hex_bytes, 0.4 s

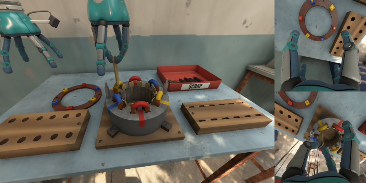R -60 83 263, -1 100 1, 99 1 -15, 0, tips 0 -6 122, 75 0 122, 0 6 123, -78 0 121. L -323 111 324, 0 100 -1, 92 0 -39, 126, tips 0 73 123, 73 0 123, 0 -72 123, -73 0 123. Base. Head 0 36. Camera 1127, 0 58 81, 100 0 0

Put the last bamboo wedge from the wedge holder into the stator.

800813958800800800FFF800800800800800800800800800800800800800800800800800800000800800800800800800800800800800800800800800800800800
